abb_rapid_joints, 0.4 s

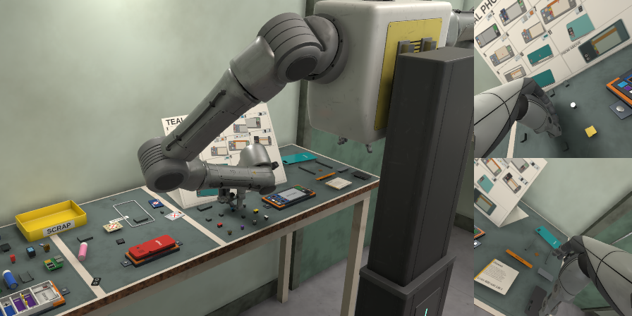R joints -6 95 -57 123 -20 -30 110, 370 -467 131, 0 0 -100, 100 -3 0, 104, tips 9 -10 133, 25 112 135, 7 113 135, -11 113 131. L joints 36 32 -94 109 -4 -81 105, 450 51 14, 0 0 -100, -100 -1 0, 0, tips 18 -42 122, 19 -60 124, 7 -47 77, -11 -44 68. Torso joints 899. Base. Camera -518 901 697, 69 -62 -37, -66 -75 2
T_ROB_R: MoveAbsJ [-6.4,95.3,-56.8,122.8,-20.2,-30.4,110.5], vmax, fine, tool0;
T_ROB_R: g_MoveTo 103.7;
T_ROB_R: Set_thumb [8.8,-10.0,133.1];
T_ROB_R: Set_index [24.9,112.3,134.9];
T_ROB_R: Set_middle [6.5,112.7,135.3];
T_ROB_R: Set_ring [-11.4,113.1,131.3];
T_ROB_L: MoveAbsJ [36.0,32.1,-94.2,108.8,-4.4,-80.9,104.7], vmax, fine, tool0;
T_ROB_L: g_MoveTo 0.0;
T_ROB_L: Set_thumb [18.2,-41.7,122.3];
T_ROB_L: Set_index [19.2,-59.8,123.8];
T_ROB_L: Set_middle [7.0,-46.8,77.1];
T_ROB_L: Set_ring [-10.6,-43.7,68.5];
Set_torso [899.4];
Set_base [0.0,0.0,0.0];

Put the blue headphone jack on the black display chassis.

T_ROB_R: MoveAbsJ [-6.5,95.4,-56.8,122.8,-20.2,-30.4,110.6], vmax, fine, tool0;
T_ROB_R: Set_index [24.9,112.2,134.9];
T_ROB_R: Set_middle [6.5,112.7,135.4];
T_ROB_R: Set_ring [-11.4,113.1,131.4];
T_ROB_L: MoveAbsJ [36.2,32.8,-93.2,111.9,-4.8,-82.4,104.7], vmax, fine, tool0;
T_ROB_L: Set_thumb [18.1,-43.6,121.6];
T_ROB_L: Set_index [19.3,-58.4,123.1];
T_ROB_L: Set_middle [6.9,-46.6,76.9];
T_ROB_L: Set_ring [-10.6,-43.7,67.7];
Set_base [0.1,0.0,0.0];
